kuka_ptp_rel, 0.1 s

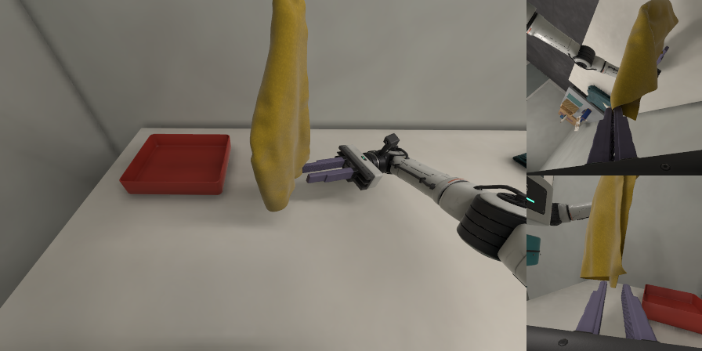R joints 65 25 -83 28 -8 105 -111, 518 -112 944, -28 95 9, 96 29 0, 25. L joints 109 25 -63 73 -57 82 -156, 479 -30 1288, 4 -78 -62, 64 50 -59, 3. Torso joints 332. Base. Head 0 45. Camera 151 0 1303, 71 0 -71, 0 -100 0

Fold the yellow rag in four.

R: PTP_REL {A1 -0.17, A2 0.20, A3 0.08, A4 1.67, A5 -0.12, A6 -1.32, A7 0.14}
R: GRIP(23.2)
L: PTP_REL {A1 -0.03, A2 0.03, A3 0.01, A4 -0.02, A5 0.01, A6 0.02, A7 -0.05}
L: GRIP(5.6)
